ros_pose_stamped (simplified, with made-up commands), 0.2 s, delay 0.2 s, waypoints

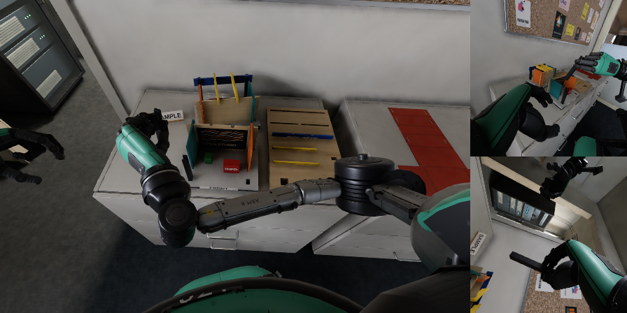R 437 54 1009, 92 -37 -14, 39 89 25, 7, tips 15 36 125, 24 58 125, 6 57 126, -10 42 56, -22 42 51. L 436 300 940, -41 -64 -64, -74 65 -17, 45, tips 15 -17 125, 24 -77 125, 6 -77 126, -10 -41 66, -21 -39 60. Base. Head -14 50. Camera 114 -19 1318, 55 -16 -82, -25 -97 2
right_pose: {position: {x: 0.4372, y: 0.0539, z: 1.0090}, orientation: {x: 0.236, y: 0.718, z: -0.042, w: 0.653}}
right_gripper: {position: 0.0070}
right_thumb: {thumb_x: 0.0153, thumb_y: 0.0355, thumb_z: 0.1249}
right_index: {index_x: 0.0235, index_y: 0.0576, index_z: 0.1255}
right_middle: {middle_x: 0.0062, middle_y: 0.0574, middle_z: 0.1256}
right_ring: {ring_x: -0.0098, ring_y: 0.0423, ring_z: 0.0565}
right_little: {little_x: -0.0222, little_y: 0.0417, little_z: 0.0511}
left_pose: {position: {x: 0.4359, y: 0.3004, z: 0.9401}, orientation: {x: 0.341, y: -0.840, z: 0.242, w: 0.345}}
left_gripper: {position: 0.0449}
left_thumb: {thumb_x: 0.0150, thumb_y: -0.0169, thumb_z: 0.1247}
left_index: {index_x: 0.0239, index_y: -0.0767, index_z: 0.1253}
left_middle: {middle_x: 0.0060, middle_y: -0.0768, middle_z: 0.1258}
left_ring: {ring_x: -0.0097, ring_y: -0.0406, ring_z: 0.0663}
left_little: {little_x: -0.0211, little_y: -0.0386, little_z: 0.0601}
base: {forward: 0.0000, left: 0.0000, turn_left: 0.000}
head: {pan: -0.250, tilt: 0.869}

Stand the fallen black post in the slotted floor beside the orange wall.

right_pose: {position: {x: 0.4101, y: 0.0099, z: 0.9814}, orientation: {x: 0.174, y: 0.738, z: -0.090, w: 0.646}}
right_gripper: {position: 0.0000}
right_thumb: {thumb_x: 0.0172, thumb_y: 0.0524, thumb_z: 0.1191}
right_index: {index_x: 0.0221, index_y: 0.0497, index_z: 0.1227}
right_middle: {middle_x: 0.0056, middle_y: 0.0487, middle_z: 0.1216}
right_ring: {ring_x: -0.0099, ring_y: 0.0417, ring_z: 0.0569}
right_little: {little_x: -0.0217, little_y: 0.0418, little_z: 0.0516}
left_pose: {position: {x: 0.4151, y: 0.3127, z: 0.9480}, orientation: {x: 0.338, y: -0.841, z: 0.245, w: 0.345}}
left_thumb: {thumb_x: 0.0151, thumb_y: -0.0170, thumb_z: 0.1248}
left_index: {index_x: 0.0239, index_y: -0.0771, index_z: 0.1252}
left_ring: {ring_x: -0.0098, ring_y: -0.0407, ring_z: 0.0665}
left_little: {little_x: -0.0209, little_y: -0.0386, little_z: 0.0600}
base: {forward: 0.0001, left: 0.0000, turn_left: 0.000}
head: {pan: -0.249, tilt: 0.869}
